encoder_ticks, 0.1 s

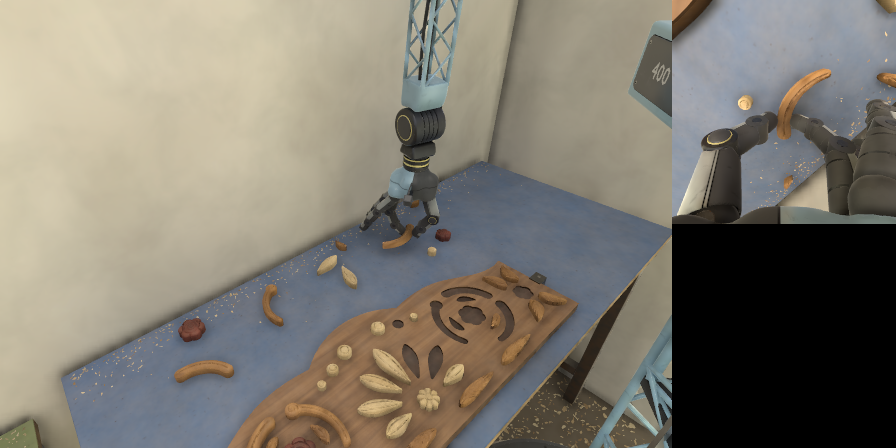R joints 51 73 1 104 0 2 -43, 421 -435 64, 2 -1 -100, 99 -14 2, 14, tips 0 -20 175, 30 111 168, 0 17 178, -30 111 168. Torso joints 849. Base. Camera 404 424 661, 19 -80 -56, -98 -21 -4
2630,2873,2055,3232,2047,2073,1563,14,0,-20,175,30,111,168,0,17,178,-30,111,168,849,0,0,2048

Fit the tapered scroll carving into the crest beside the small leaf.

2641,2848,2056,3327,2009,2009,1528,0,0,-16,174,30,104,172,0,10,175,-30,104,172,849,0,0,2048
